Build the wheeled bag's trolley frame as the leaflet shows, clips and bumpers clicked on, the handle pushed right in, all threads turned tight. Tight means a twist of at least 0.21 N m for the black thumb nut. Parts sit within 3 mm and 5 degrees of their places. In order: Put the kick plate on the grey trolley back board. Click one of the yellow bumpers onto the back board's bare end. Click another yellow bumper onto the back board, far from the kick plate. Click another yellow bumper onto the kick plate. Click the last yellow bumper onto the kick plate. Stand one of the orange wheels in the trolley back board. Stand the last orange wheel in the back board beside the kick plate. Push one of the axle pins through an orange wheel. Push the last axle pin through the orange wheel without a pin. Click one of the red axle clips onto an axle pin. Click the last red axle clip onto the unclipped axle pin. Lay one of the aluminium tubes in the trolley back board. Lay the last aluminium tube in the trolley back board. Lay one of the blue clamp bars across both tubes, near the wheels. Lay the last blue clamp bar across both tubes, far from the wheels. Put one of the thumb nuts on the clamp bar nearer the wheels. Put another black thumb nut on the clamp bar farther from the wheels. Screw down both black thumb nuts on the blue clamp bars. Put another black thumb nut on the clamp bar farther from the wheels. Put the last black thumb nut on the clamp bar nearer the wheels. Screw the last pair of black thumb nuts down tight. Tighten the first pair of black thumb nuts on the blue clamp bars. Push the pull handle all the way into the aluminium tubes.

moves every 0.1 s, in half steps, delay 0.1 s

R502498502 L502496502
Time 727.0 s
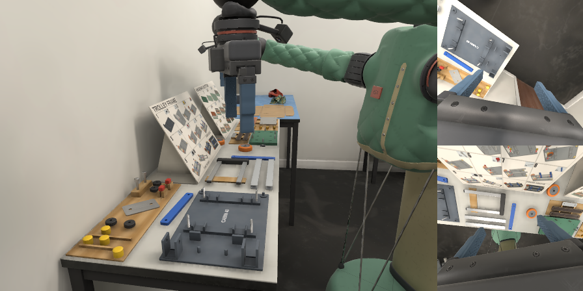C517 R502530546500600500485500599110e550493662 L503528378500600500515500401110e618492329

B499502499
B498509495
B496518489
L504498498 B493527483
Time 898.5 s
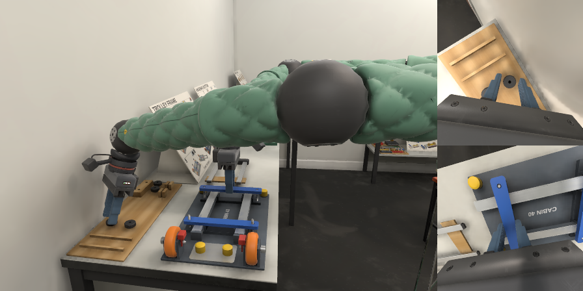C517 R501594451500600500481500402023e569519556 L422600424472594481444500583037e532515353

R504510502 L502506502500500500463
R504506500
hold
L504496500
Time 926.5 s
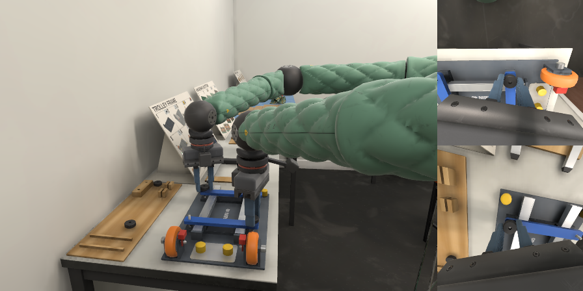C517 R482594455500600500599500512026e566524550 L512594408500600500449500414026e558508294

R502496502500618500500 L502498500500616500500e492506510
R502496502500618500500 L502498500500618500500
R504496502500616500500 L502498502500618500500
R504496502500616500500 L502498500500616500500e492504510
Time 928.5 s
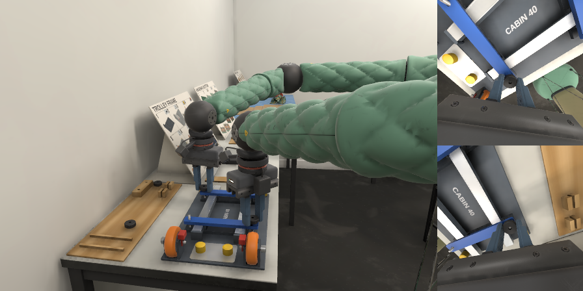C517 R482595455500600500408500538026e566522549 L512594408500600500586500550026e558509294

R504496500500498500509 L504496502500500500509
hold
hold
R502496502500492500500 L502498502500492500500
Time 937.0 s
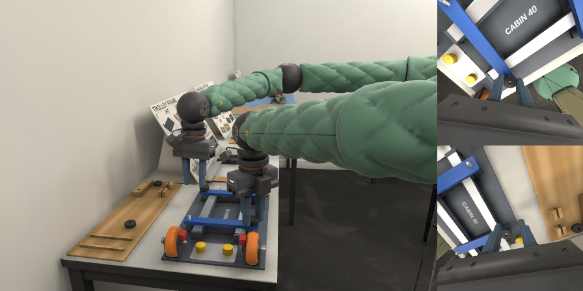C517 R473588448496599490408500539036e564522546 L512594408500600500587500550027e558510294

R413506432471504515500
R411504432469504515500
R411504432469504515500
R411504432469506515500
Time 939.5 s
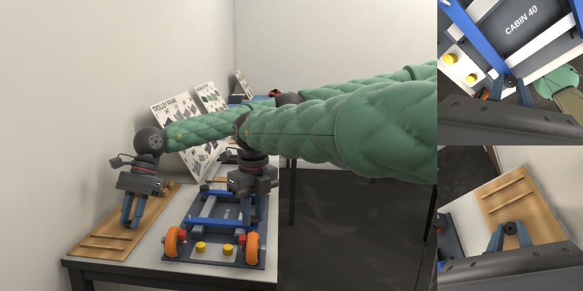C517 R435601420477585452410500544026e557545512 L512594408500600500587500550027e558509294

R504492502
R510470504500498500500
R522450507500492500500
R561448519500474502500
R605464529500456500500
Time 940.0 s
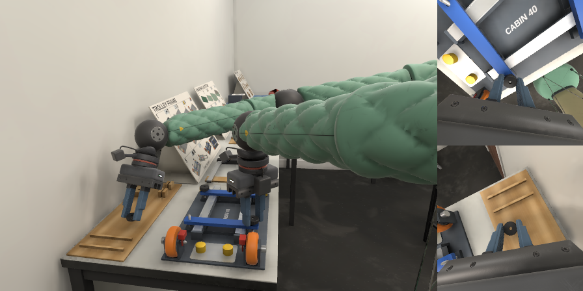C517 R438595420478585452409500541026e557542515 L512594408500600500587500550027e558509294

R632476540498442500500
R640480540498434498500
R640482540500430498500
R638482538500430498500
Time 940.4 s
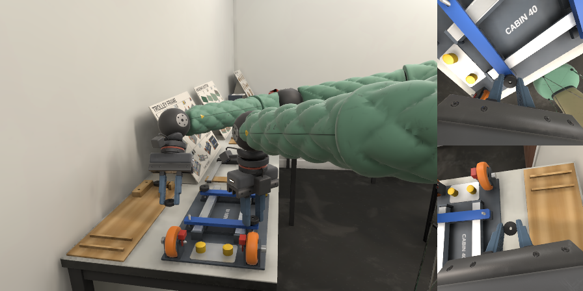C517 R464590428498585447400499501026e562544536 L512594408500600499587500550027e558509294

R638484542500430498500
R640482546500430498500
R640480546500430498500
R638482546500430496500
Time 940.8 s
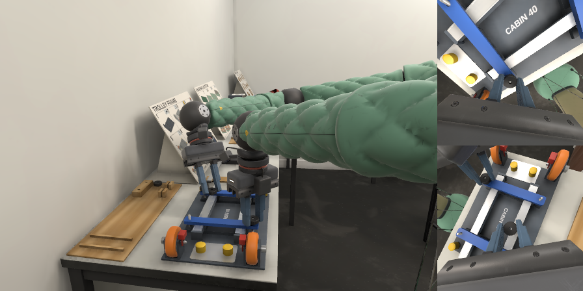C517 R492587437523585452411499455026e569546551 L512594408500600499587500550027e558509294

R634482544502434496500
R618486541502446498500
R587498530500464498500
R553514518500482498500
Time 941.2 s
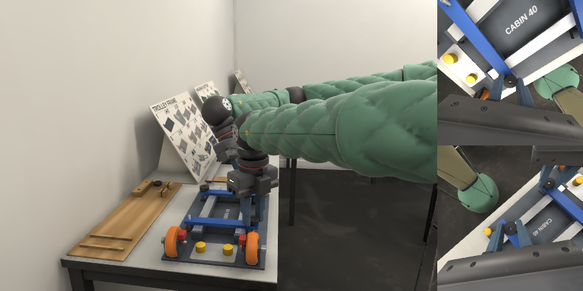C517 R517584445541585467437500422026e574546561 L512594408500600499587500550027e558509294

R524516509
R508506504500498500500
hold
hold
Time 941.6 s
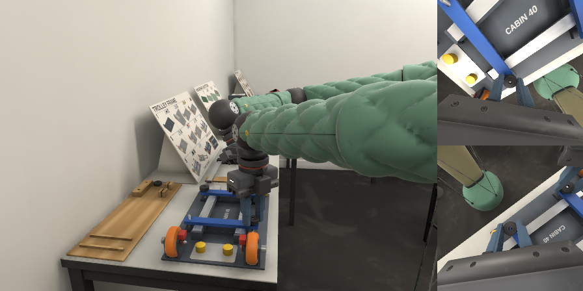C517 R521587447543585469441500419026e576547563 L512594408500600499587500550027e558510294

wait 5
R498498504
R494498506498500500500
hold
hold
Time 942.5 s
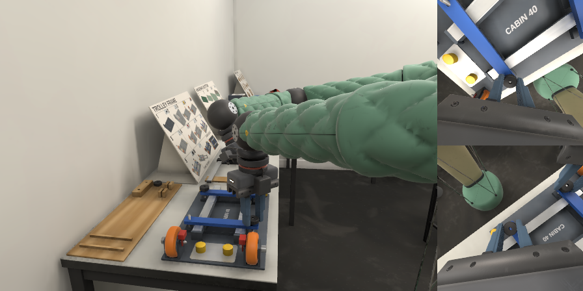C517 R520587447543584468441500419026e576547563 L512594408500600499587500550027e558509294

hold
hold
hold
hold
R502496500
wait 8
R502500502500500498500
R502504502
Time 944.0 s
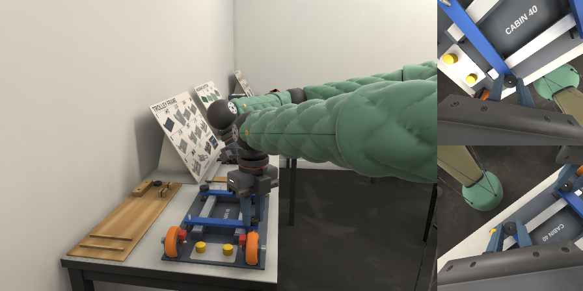C517 R520587447543584468441500419026e576548563 L512594408500600499587500550027e558509294

R502510502
R502514502
R502518502
R502520502
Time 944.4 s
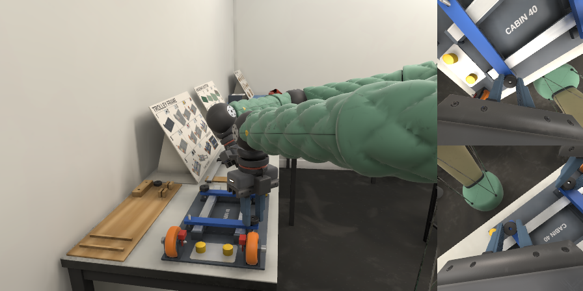C517 R520590447544584468441500419026e576549563 L512594408500600499587501550027e558509294

hold
R502514502
hold
hold
R502508500
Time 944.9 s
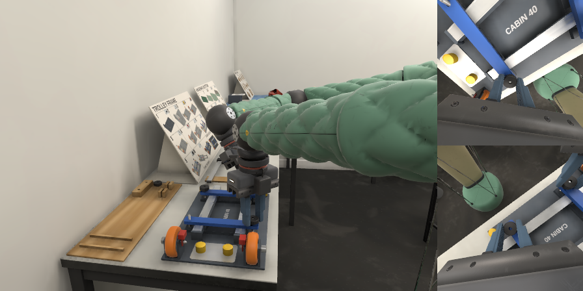C517 R520590447544583467441500419026e576550563 L512594408500600499587501550027e558510294

R502500500
R502486500
R504474502
R504474502
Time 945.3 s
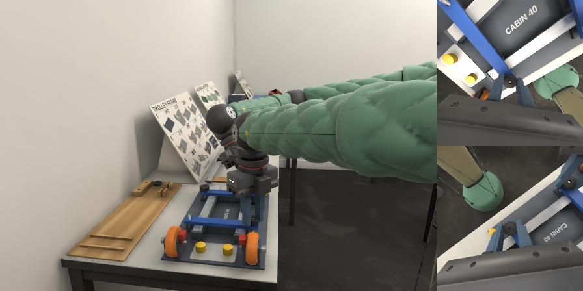C517 R520589447544584468441500419026e576549563 L512594408500600500587500550026e558510294

hold
hold
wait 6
R502500502
R500504502
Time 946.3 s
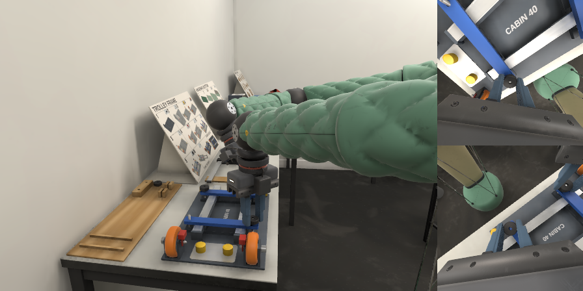C517 R520587447544584468441500419026e576548563 L512594408500600499587501550026e558509294

R500510502
R502514502
R504518502
R502520502
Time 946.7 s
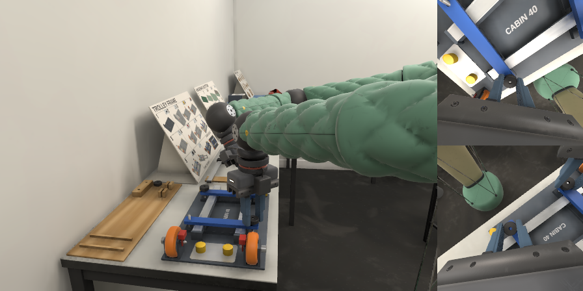C517 R520590447544584468441500419026e576549563 L512594408500600499587501550026e558509294

R502512502
R502514502
hold
hold
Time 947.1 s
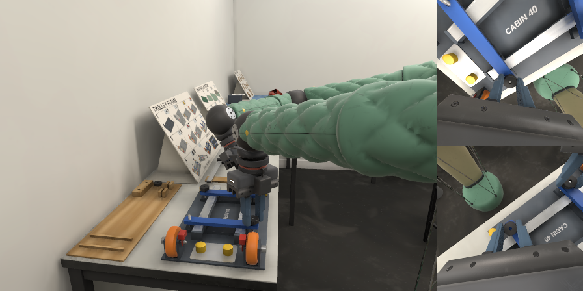C517 R520590447544583467441500419026e576550563 L512594408500600499587501550026e558510294

R502508502
R502500502
R502486502
R502474502
R504474500
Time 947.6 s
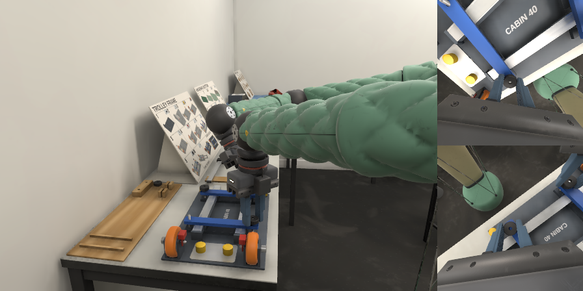C517 R520589447544584468441500419026e576549563 L512594408500600499587500550026e558510294

R504486500
hold
hold
hold
hold
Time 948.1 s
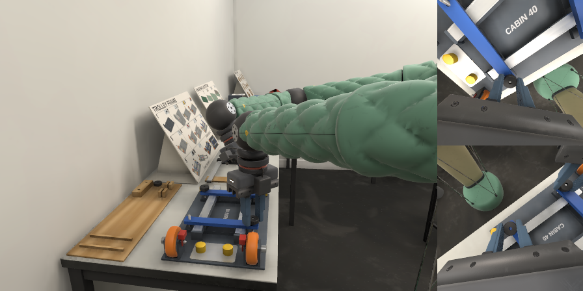C517 R520587447544584468441500419026e576547563 L512594408500600499587501550026e558509294

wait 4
R504500502
R506504500
R504510500
R502514500
R502520502
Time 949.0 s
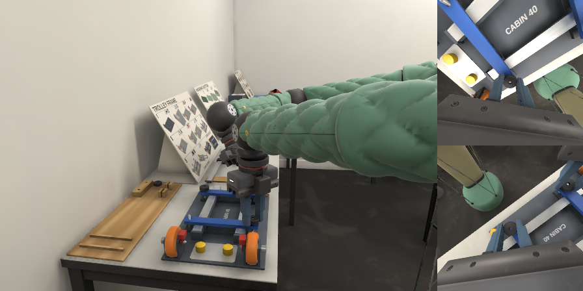C517 R520589447544584468441500419026e576548563 L512594408500600499587501550026e558509294

R502520502
R502512502
R502514502
hold
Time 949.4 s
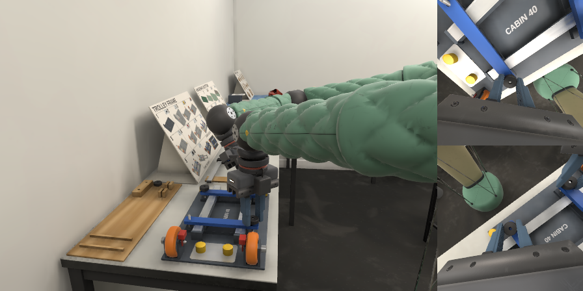C517 R520590447544584467441500419026e576550563 L512594408500600500587501550026e558510294

hold
R502508502
R502500502
R502486502
R504474502
R504474502
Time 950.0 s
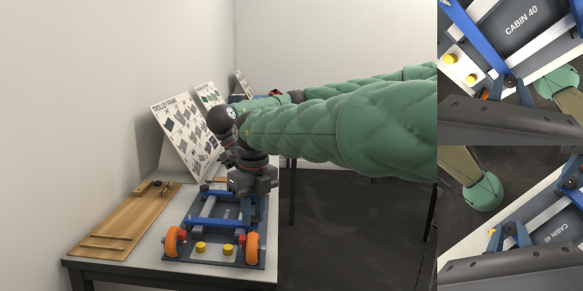C517 R520590447544584468441500419026e576549563 L512594408500600499587500550026e558510294

hold
hold
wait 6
R502500502
R502504502
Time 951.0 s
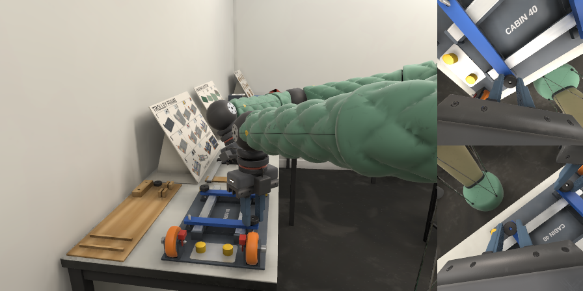C517 R520587447544584468441500419026e576548563 L512594408500600499587501550026e558509294

R502508502
R502514502
R502518502
R502520502
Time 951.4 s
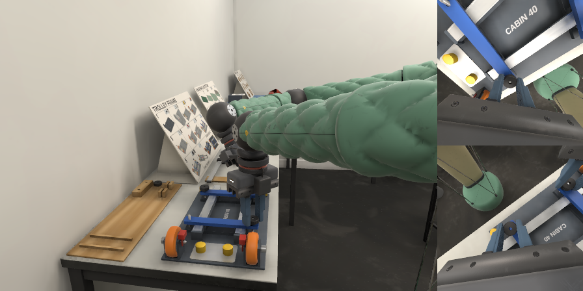C517 R520589447544584468441500419026e576549563 L512594408500600499587501550026e558509294

R502512502
hold
hold
R502506502
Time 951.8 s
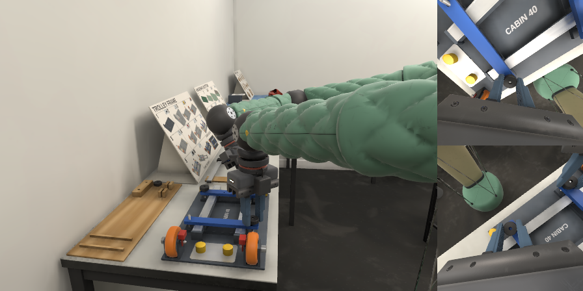C517 R520590447544583467441500419026e576550563 L512594408500600499587501550026e558510294

R502500502
R502486502
R502474502
R504474500
hold
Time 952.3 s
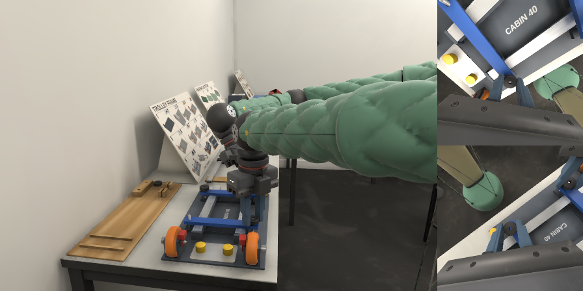C517 R520588448544584468441500419026e576548563 L512594408500600499587500550026e558510294

hold
R502496502
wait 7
R500500500
R500504500
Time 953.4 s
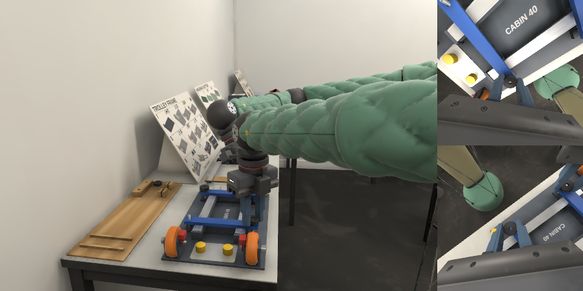C517 R520587448544584468441500419026e576547564 L512594408500600499587501550026e558509294

R502510500
R502516500
R502520500
R502520502
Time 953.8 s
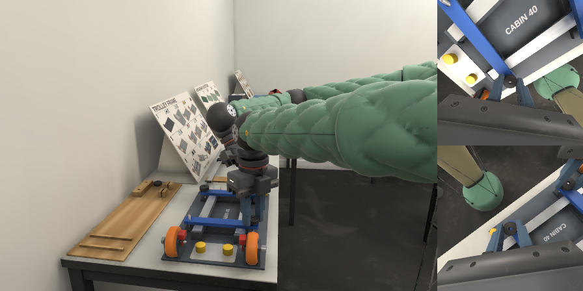C517 R520589447544584468441500419026e576549563 L512594408500600499587501550026e558509294

R502514502
hold
hold
L502498502502500500510
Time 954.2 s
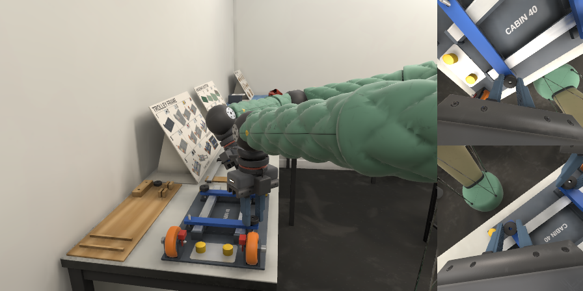C517 R520590447544583467441500419026e576550563 L512594408500600499587501550026e558510294

hold
hold
hold
hold
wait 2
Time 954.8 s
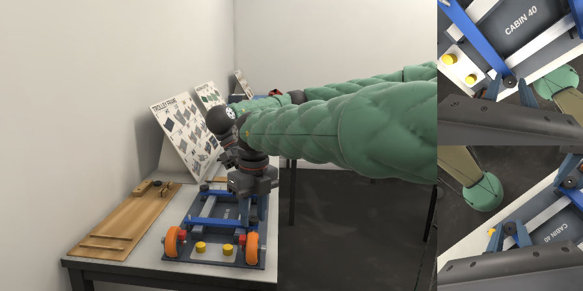C517 R520590447545583467441500419026e576550563 L512595408500600500587500550036e558510294

hold
L502482502500498500500
L502456502500496500500
L502426502498476500540e500472504
L502402500498442500540e504458502
L500396502498412500540e502452508
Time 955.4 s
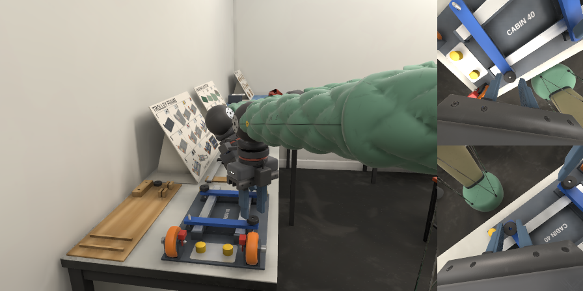C517 R520590447545583467441500419026e576550563 L512587408500600500583500555042e559507293

L496408506498398500500e499460512
L489428515498392500500e489466525
L479444523498388500500e482468535
L469462533498390500500e472474547
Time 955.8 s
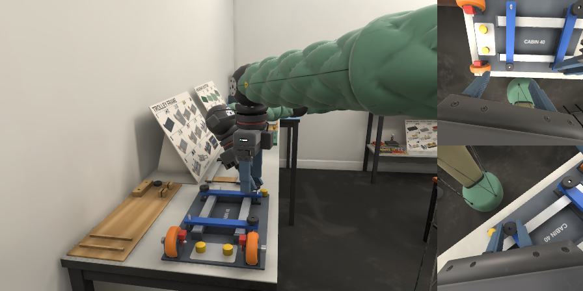C517 R520590447544583467441500419026e576550563 L511569409500600499529501596082e560497295

L460476546496390500500e463480562
L450488552496390500500e457484572
L446494556498392500500e457488576
L443494561498388500500e457488580
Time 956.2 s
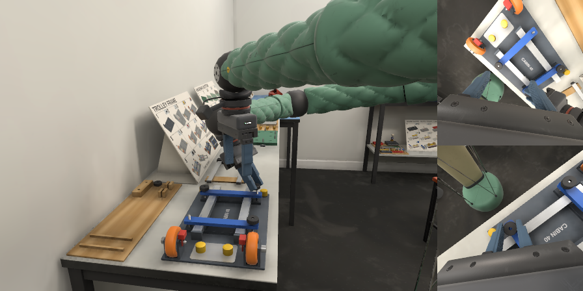C517 R520590447545583467441500419026e576549563 L501564419502600497444503583082e552491309

L445498560498390500500e460492582
L443496561500390500500e462494582
L443496561500388500500e465496580
R504508502 L443496561500388498500e468496582
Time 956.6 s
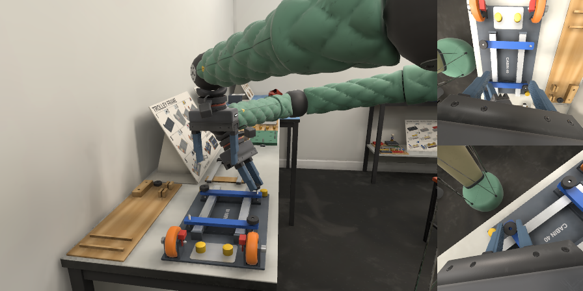C517 R520590447545583467441500419026e576549563 L489563431504600499402504518082e545488323

R504500502 L445498560500390498500e470500581
R504492502 L443496563502390500500e472498583
R504482502 L443496563502390500500e474498585
R508478500498500500500 L441494565502390500500e474500591
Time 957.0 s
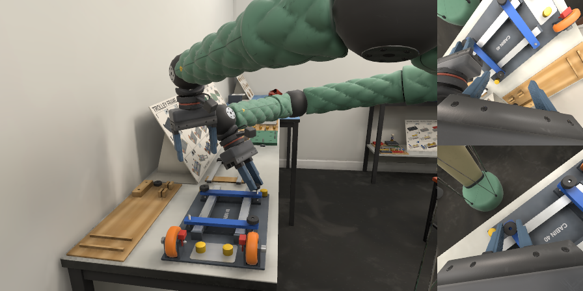C517 R520590447544584468441500419026e576548563 L476564444505600503418506444082e541485338

R512484495496500496500 L437494569500390500500e474506599
R512494495 L427496577500408502500e471516617
L414498586500440502500e470532637
L408502594502470502500e471548653
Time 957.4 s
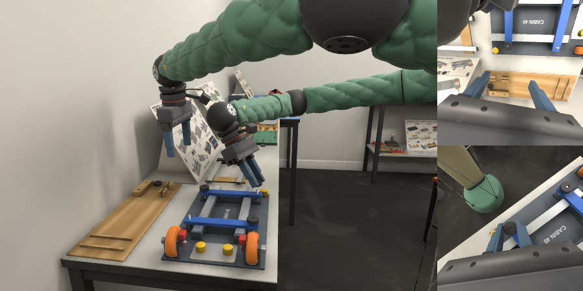C517 R521588447545583467441500419026e576549563 L462563458502600506473507404082e536485359

L410508594e475566663
L422532584500498502500e481582661
L446574556e487596625
L471608529e490602585
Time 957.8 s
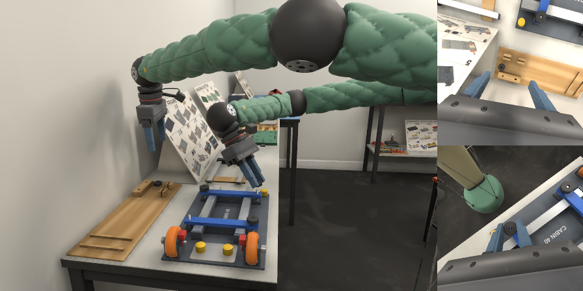C517 R521588447545583466441500419026e576549563 L445566474502600507481507402082e533493380

L488620509e490600554
L498606498e494584538
L502574496e499566528
L504540498e499550528
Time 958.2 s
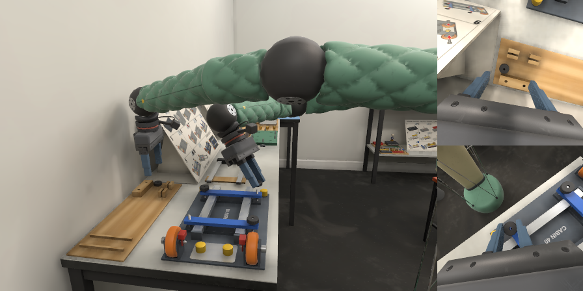C517 R521588447545583466441500419026e576549563 L441588478502600506481507402082e532507389

L506520498e499538530
L502504498
hold
hold
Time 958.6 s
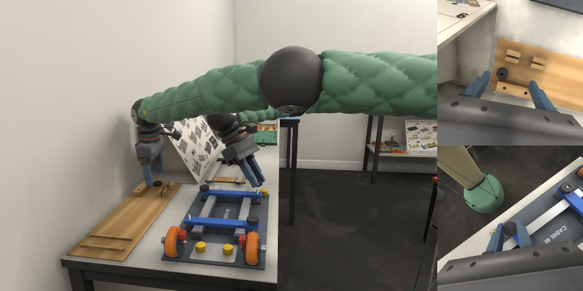C517 R521588447545583466441500419026e576549563 L441594479501600507481507402082e531510389

hold
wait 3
R502498496
hold
hold
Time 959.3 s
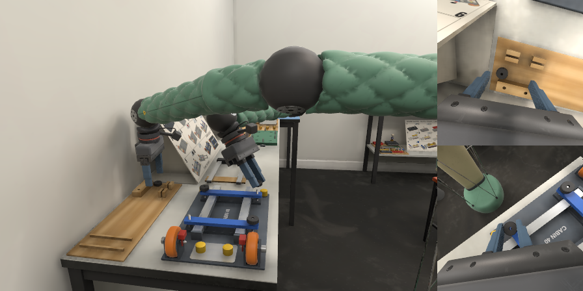C517 R521588447545583466441500419026e576549563 L441595478501600507481507402082e531510389

hold
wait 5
R502500498 L502508498
R502504498 L500522498
R502510500 L500528498
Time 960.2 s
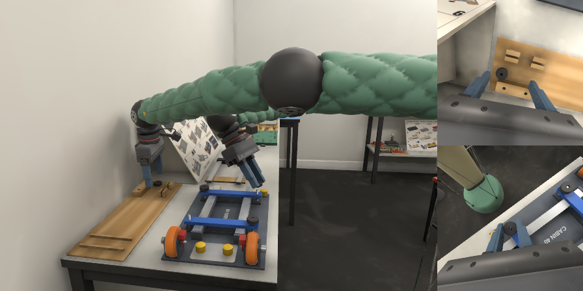C517 R521588446545583466441500419026e576549563 L441596478501600507481507402082e531510389

R502514500 L502526498
R502518500 L504518498
R502518498 L504508498500500500460
R504512498 L504500498500500500460
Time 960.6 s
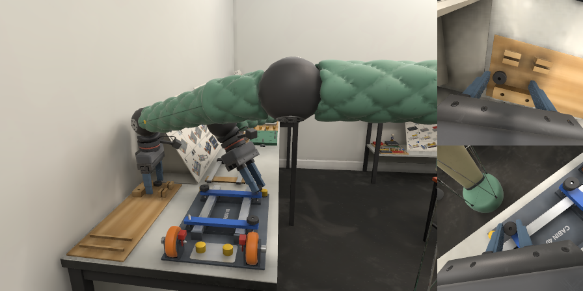C517 R521592447545583466441500419026e576550563 L441601478502600507481507402082e531514390

L504498500500500500460
L502498498500500500460
L502496498500500500460
L502496498500500502460
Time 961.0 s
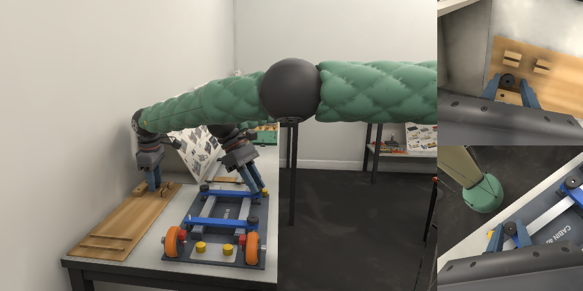C517 R521592447545583466441500420026e576551563 L441602478502600506481507402032e531515390

L502496498500500502490
L502496498500500500490
L502496498502500500490
hold
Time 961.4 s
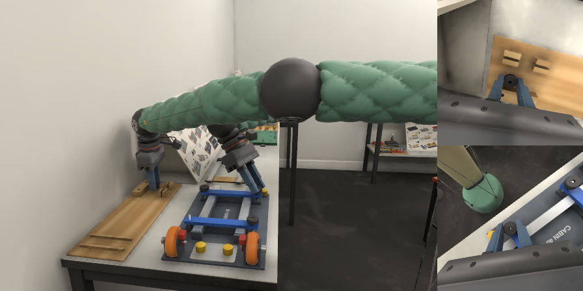C517 R521592447545583466441500420026e576551563 L441602478502600507481507402027e531515390

L502496498500500500500
hold
hold
hold
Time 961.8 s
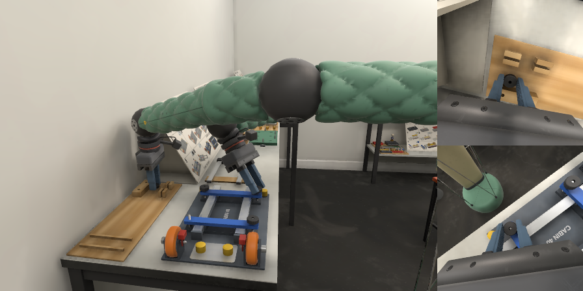C517 R521592447545583466441500420026e576551563 L441602478502600507481507402027e531515390

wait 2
L502492498
L504474496500502500500
L509456488500508500500e502494506
L524452457500530500500e499480466
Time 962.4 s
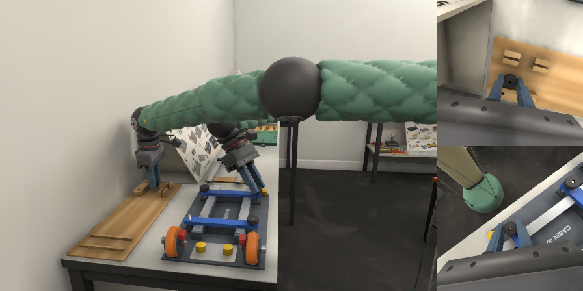C517 R521592447545583466441500420026e576551563 L441597478502600507478507403027e531512388

L541462426500554500500e497480426
L552472402500572500500e499488396
L558478397500582498500e504494398
L557480395500586498500e508496400
